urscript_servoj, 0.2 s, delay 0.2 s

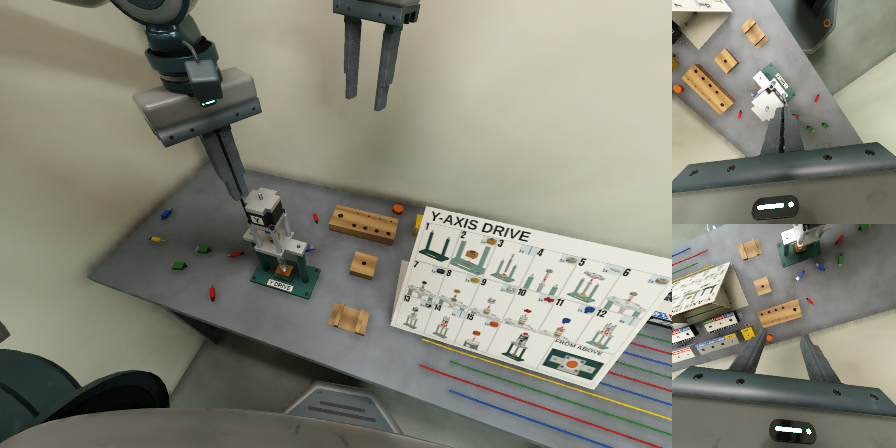R joints 131 3 -120 71 -42 83 89, 625 32 1187, -1 0 -100, 57 82 0, 60. L joints 142 46 -121 131 -57 77 122, 415 223 1112, -1 0 -100, -77 63 0, 3. Torso joints 677. Base. Head 9 50. Camera 132 13 1397, 63 10 -77, 15 -99 0
servoj([2.2887, 0.0452, -2.0925, 1.2320, -0.7312, 1.4561, 1.5461]) # right
rq_move(135) # right
servoj([2.4821, 0.7986, -2.1117, 2.2826, -0.9945, 1.3382, 2.1285]) # left
rq_move(249) # left
set_torso([0.677])
set_base([0.000, 0.000, 0.0000])
set_head([0.1513, 0.8721])

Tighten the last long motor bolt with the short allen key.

servoj([2.4723, 0.7988, -2.1164, 2.2905, -1.0087, 1.3278, 2.1356]) # left
rq_move(254) # left
set_base([0.000, 0.000, -0.0001])
set_head([0.1513, 0.8697])
